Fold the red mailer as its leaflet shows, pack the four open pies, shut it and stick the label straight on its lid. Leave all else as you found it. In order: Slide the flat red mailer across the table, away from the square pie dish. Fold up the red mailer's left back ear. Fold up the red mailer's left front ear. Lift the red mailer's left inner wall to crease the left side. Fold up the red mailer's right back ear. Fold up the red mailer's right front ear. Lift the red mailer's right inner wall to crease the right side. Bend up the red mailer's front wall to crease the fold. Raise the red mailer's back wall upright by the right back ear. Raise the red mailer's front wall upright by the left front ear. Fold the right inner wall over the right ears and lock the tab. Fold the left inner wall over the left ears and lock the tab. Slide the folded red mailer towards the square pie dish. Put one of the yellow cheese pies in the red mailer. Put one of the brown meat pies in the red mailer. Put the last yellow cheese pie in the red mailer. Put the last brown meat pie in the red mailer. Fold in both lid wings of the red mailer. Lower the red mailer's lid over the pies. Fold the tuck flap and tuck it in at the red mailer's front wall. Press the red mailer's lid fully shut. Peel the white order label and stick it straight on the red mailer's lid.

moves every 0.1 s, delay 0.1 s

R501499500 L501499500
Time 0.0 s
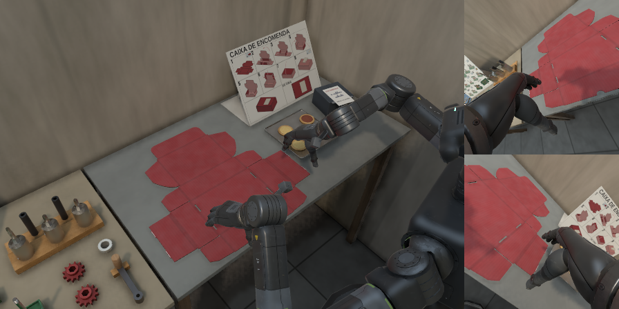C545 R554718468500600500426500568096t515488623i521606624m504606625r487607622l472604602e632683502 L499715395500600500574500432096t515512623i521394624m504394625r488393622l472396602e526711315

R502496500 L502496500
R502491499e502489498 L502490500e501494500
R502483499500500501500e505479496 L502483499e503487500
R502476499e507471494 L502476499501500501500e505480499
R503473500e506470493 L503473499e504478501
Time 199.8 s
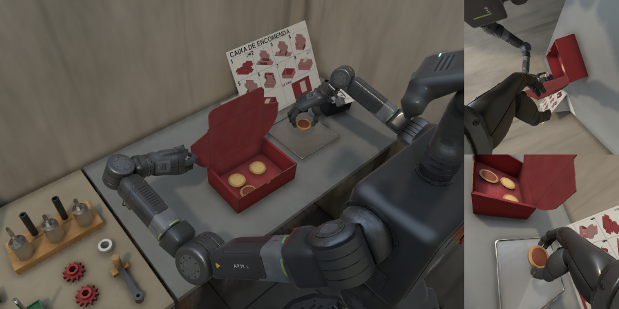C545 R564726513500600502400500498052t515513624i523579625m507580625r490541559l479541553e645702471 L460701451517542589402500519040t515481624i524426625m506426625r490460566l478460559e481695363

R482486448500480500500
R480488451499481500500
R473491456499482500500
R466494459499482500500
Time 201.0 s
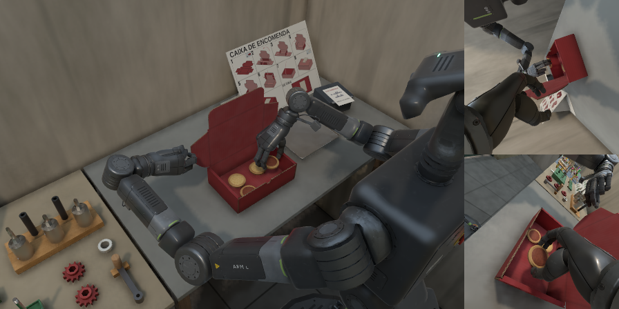C545 R530730468500600502420501440052t515513624i523579625m507580625r490541559l479541553e618707465 L460701451517542589402500519040t515481624i524426625m506426625r490460566l478460559e481695363

R504535494
R504529497
R503524499
R501516500t500502500i500498500m500499500
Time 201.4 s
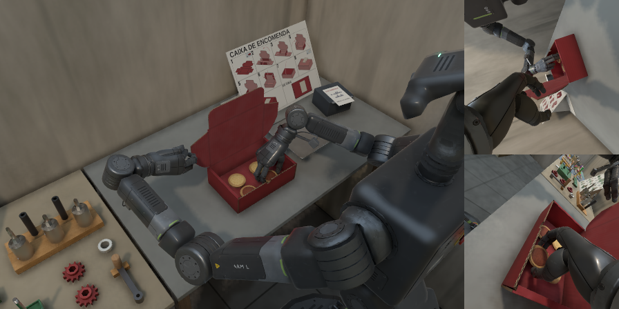C545 R531743466499600502420500440052t515513624i523579625m507580625r490541559l479541553e621711462 L460701451517542589402500519040t515481624i524426625m506426625r490460566l478460559e481695363

Rt500501500i500499500m500499500
R501501500t500499500i500501500m500501500
Rt500498500i500502500m500502500
Rt500498500i500503500m500503500
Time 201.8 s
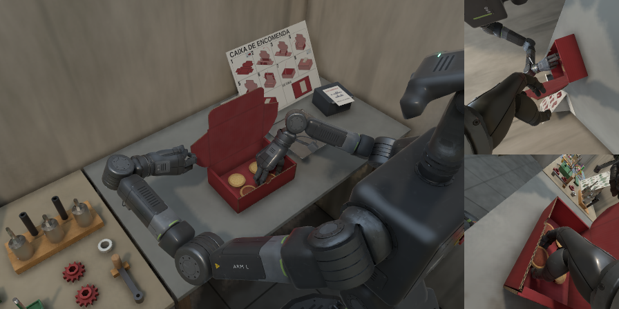C545 R531745466499600502420500440054t515511625i523580625m507581625r490541559l479541553e621712461 L460701451517542589402500519040t515481624i524426625m506426625r490460566l478460559e481695363

Rt500497500i500504500m500503500
Rt500492500i500509500m500508500r500500502l500499502
Rt500493500r500500503
Rm500506500r500500504l501498503
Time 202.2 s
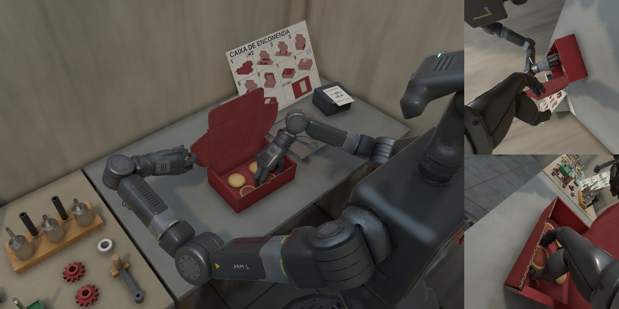C545 R531745466499600502420500440068t515505625i524588625m507588625r491541561l479540554e621712461 L460701451517542589402500519040t515481624i524426625m506426625r490460566l478460559e481695363

Rl501498503
hold
Rr499500502l500500502
hold
Rl500500501
Rr500499501l500500501
Rl500500501
Rr500499501
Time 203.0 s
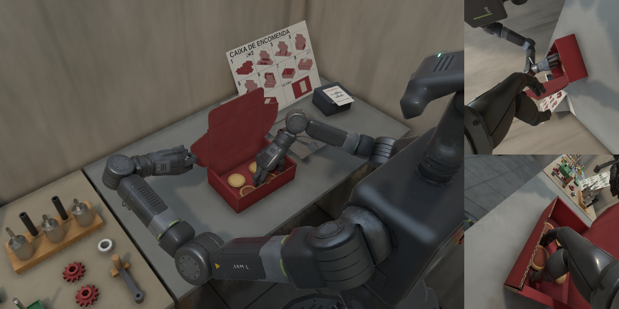C545 R531745466499600502420500440072t515503625i524590625m507590625r490540566l479539559e621712461 L460701451517542589402500519040t515481624i524426625m506426625r490460566l478460559e481695363

hold
R502499500
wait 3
R500484501
R500469502
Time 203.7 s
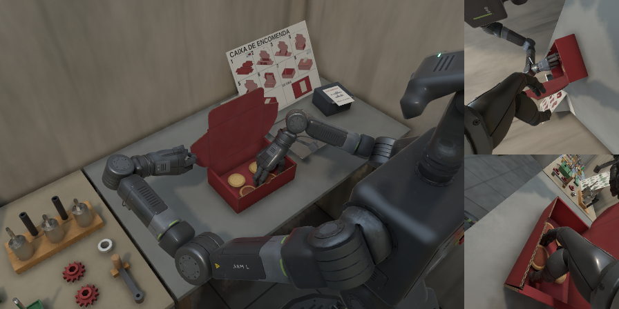C545 R531743466499600502420500441072t515503625i524590625m507590625r490540566l479539559e621712462 L460701451517542589402500519040t515481624i524426625m506426625r490460566l478460559e481695363

R499456504
R500453506500499500500t500502500i500497500m500497500
R503455510502498503500t500508500i500491500m500492500
R508462514504496505500t500511500i500488500m500488500
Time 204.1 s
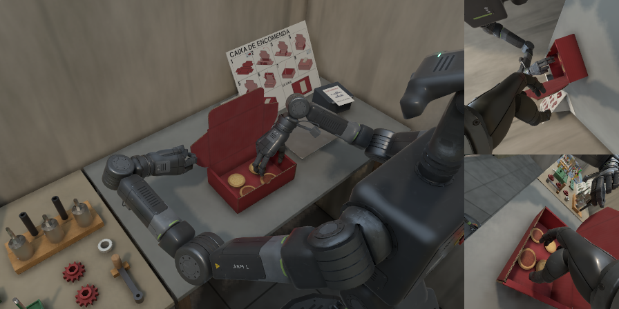C545 R531726469498600503420500440067t515505625i524587625m507587625r490540566l479539559e618706467 L460701451517542589402500519040t515481624i524426625m506426625r490460566l478460559e481695363

R514473519506493509500t500511500i500488500m500488500
R518479523508490511500t500510500i500495500m500495500
R520484524510489513500t500503500i500496500m500495500
R520484525510490513500t500502500
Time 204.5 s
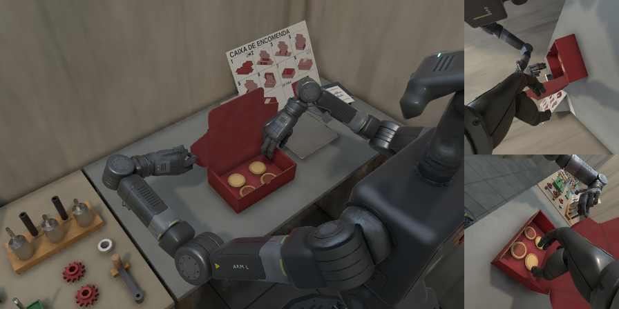C545 R536717478483598512428496430045t515517625i524576625m507577625r490540566l479539559e625703471 L460701451517542589402500519040t515481624i524426625m506426625r490460566l478460559e481695363

R519485524510490513500t500499500i500499500m500499500
R520485524510490512500t501507499i500496499m500497499r500500499
R520485524510489513500t500502500i500499500m500499500r500500501
R520485525510489513500t500505500i500498500m500497500r501500500
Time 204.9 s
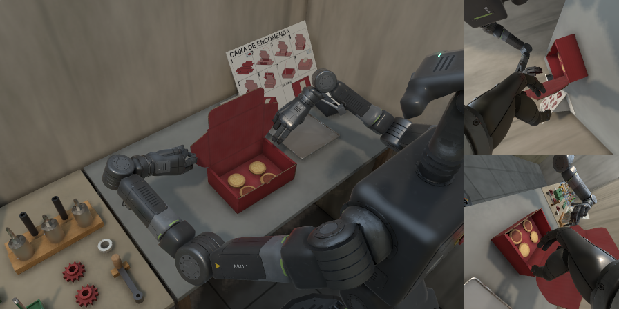C545 R543711487464591521439495421038t515520624i524573625m507574625r490540565l479539559e635702472 L460701451517542589402500519040t515481624i524426625m506426625r490460566l478460559e481695363

R519485525510490513500t500499500i500501500m500500501r500500501
R519485525510490512500i500501500
R519485525510490512500m500501500
R518486525510489513500
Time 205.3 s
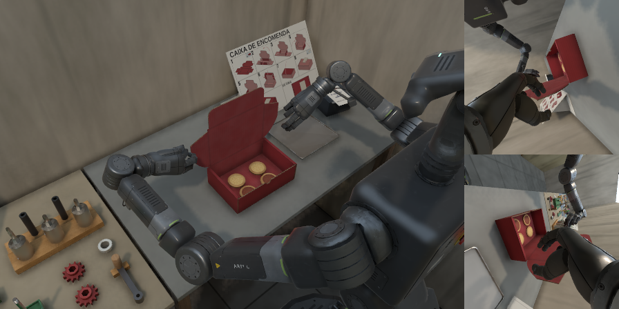C545 R549705498446580527452497412039t515520624i524574625m507573626r490540566l479539559e642700473 L460701451517542589402500519040t515481624i524426625m506426625r490460566l478460559e481695363

R513489523509489513500
R508493521508489514500
R500497519506488514500
R495500518504487514500
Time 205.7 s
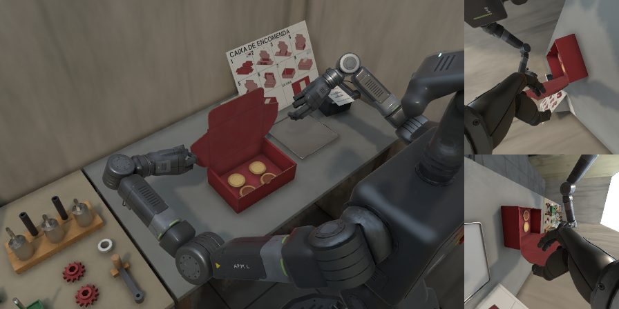C545 R552702507428565525467499406040t515519624i524574625m507574625r490540566l479539559e643700473 L460701451517542589402500519040t515481624i524426625m506426625r490460566l478460559e481695363

R491501517504487513500
R491501517504488514500
R491501518504488514500
R492501516504488513500
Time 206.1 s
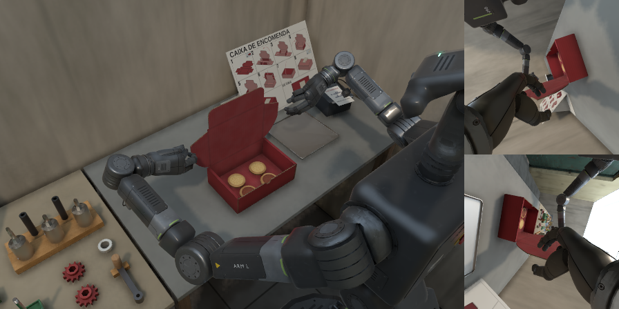C545 R548702514414549514484499401040t515519624i524574625m507574625r490540566l479539559e635698475 L460701451517542589402500519040t515481624i524426625m506426625r490460566l478460559e481695363

R495500510503492509500
hold
hold
hold
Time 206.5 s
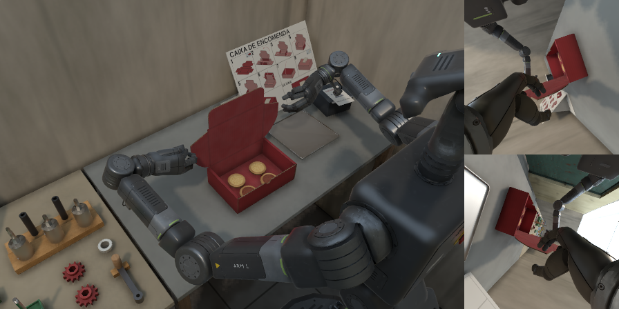C545 R546702516410542508491500400040t515519624i524574625m507574625r490540566l479539559e631696476 L460701451517542589402500519040t515481624i524426625m506426625r490460566l478460559e481695363

hold
R490499493t500502500i500498500m500498500 L508500510500501500500t500498500i500502500m500502500
R479499486t500505500r500500499 L516501520500502500500t500495500r500500499
R473499481t500502500r500501500 L522500524t500498500r500500499
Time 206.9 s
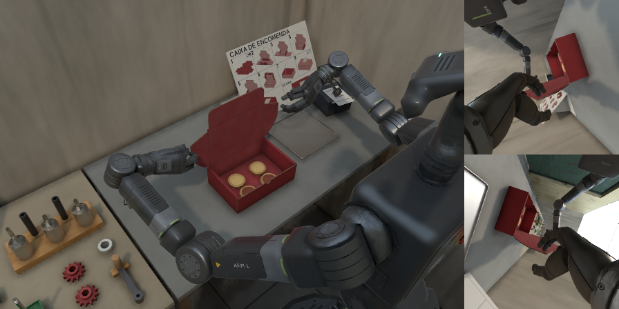C545 R543702514410542509491500400037t515521624i524573625m507572625r490540566l479539559e629697475 L463701455518542589402500520037t515479624i524427625m506427625r490460566l478460559e482695366

R477499483500501500500t500505500i500498500m500497500r500500499 L523500519t500495499i500503499m500503499
R486499485t501513497i499493499m499493498r500500498l500501498 L520499511t500499500i500502500m500502500r500500501
R495499489500501500500t500503500i500496500m500496500r500500501l500500501 L514499504500499500500t500495500i500502500m500502500r500499500
R501499493500501500500i501500500m500499500r500500501l500500501 L508498499t501484496i499507499m500507498r500500498l501500498
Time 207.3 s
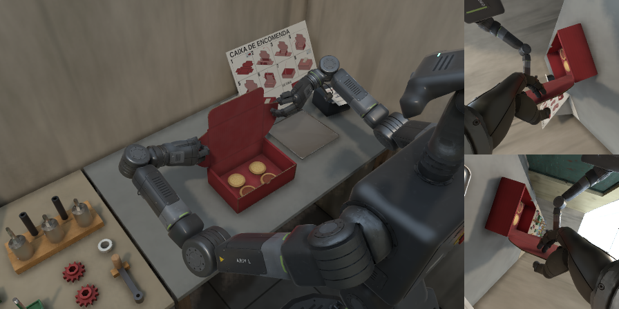C545 R536702508410542509490500401022t516531623i523567625m506567624r490540565l478539558e627700473 L470702460518542589402500520031t515475624i524430625m506429625r490460566l478460559e484698368

R503498495500502500500t500504500i500498500m500497500r500500499l501500500 L505498497500499500500t500498500i500503500m500504500r501500500l501500500
R504499495t500499501i500499501m500499501r500500501l501500500 L504499495500498500500t500500501i500503501m500504501r500500501
R504499495500501500500t500503500i500496500m500496500r500500501 L504499495t499503502i500502501m500502501
R504498495500501500500t499501501i500496501m500496501r500500501l500500501 L504499494i500504500m500504500
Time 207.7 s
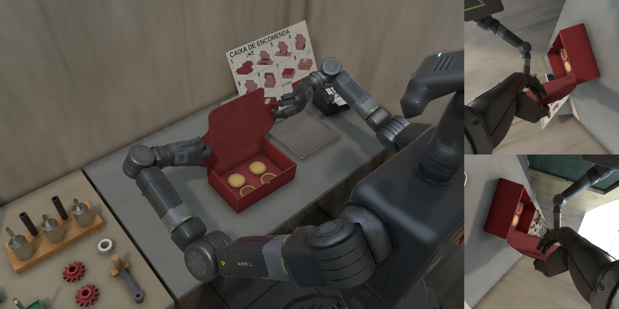C545 R537702507410542511488500401022t515529624i523567626m506566625r490540566l479539559e629701472 L472702459516542589402500518022t515471624i524434626m506435625r490460566l479461559e485700366

R504499495500502500500t500504500i500495500m500495500 L504499495500499500500t500493499i500504499m500504499r500500499
R504499495i500495500m500495500 L504498495500498500500t502481494i499510497m500509497r500500497l500500498
R504499495500502500500t501505499i500497499m500497499r500500499 L504499495t503476491i498511496m499511495
R504498495t502520493i499491497m499491496r500500497l500500498 L503499494500498500500t504470485i498515494m499517492r500500497l500500497
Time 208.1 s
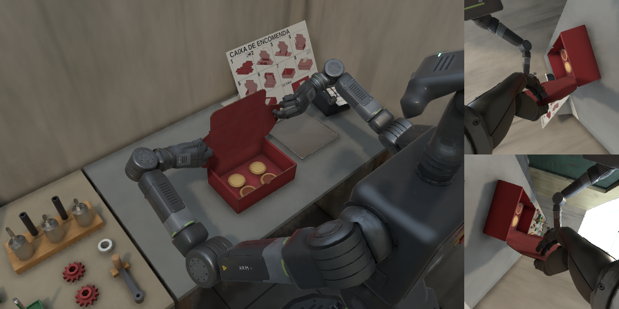C545 R538702505410542513485500401014t515532624i524561625m506561625r490540566l479539560e632703471 L473702457514543589401500516005t516460622i523444623m507438625r490460564l479460558e486702364

R504499495t504533485i498485494m499486492 L503499494t504472485i498512495m499519491r500500497
R503499495500501500500t505534482i497484493m499482490r500500497l501500497 L503499495501498500500i498512495m499520490r500500497l501499498
R504499496500502500500i497486494m499478488r500500497l501501497 L503499495t504473486i498513495r500500497l501499498
R503498497t504528485m498478488r500500497 L502499496t504472485i498514494m496518491r500500497l500499498
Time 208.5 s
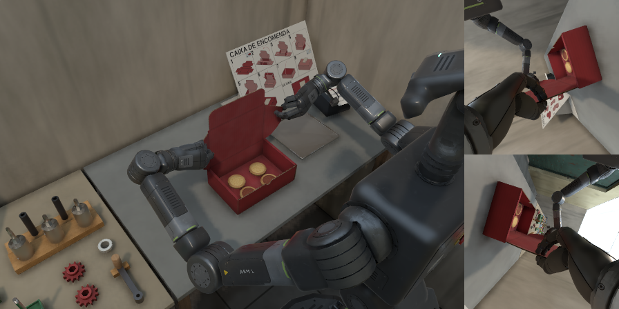C545 R539702503411543514484500401000t515542621i522555623m507559624r490540563l479539557e633704470 L474702456513542590401500515000t516458621i522445623m510442623r490460561l479460555e487704362

Ri498485493r500500497l501500498 Lt504471484i498515494l500500498
Rm498480489r500500497l500500498 Lt505470483m495518492r500499497l500500498
Rt505529484m497482490l500500498 L499499499500499500500
Ri499487494r500501497l500500498 Ll500499498
